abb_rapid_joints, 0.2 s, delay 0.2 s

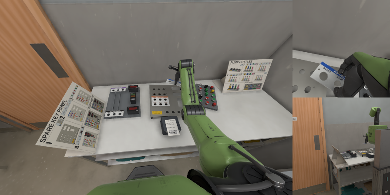R joints 49 14 65 -83 22, 698 -308 209, -3 8 -100, 88 -48 -6, 38, tips 15 21 124, 23 72 125, 6 75 125, -10 43 56. Torso joints 827. Base. Camera 127 -8 718, 64 -7 -76, -10 -99 0
MoveAbsJ [49.0,13.8,65.4,-83.0,21.8], vmax, fine, tool0;
g_MoveTo 38.0;
Set_thumb [15.1,20.7,123.7];
Set_index [23.4,72.5,124.9];
Set_middle [6.1,74.9,125.1];
Set_ring [-10.1,42.6,55.9];
Set_torso [827.0];
Set_base [0.0,0.0,0.0];

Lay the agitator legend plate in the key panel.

MoveAbsJ [60.9,6.8,47.7,-73.8,10.2], vmax, fine, tool0;
g_MoveTo 23.2;
Set_thumb [15.5,25.8,122.7];
Set_index [22.8,71.5,124.7];
Set_middle [6.0,71.5,124.3];
Set_ring [-10.0,41.7,56.5];
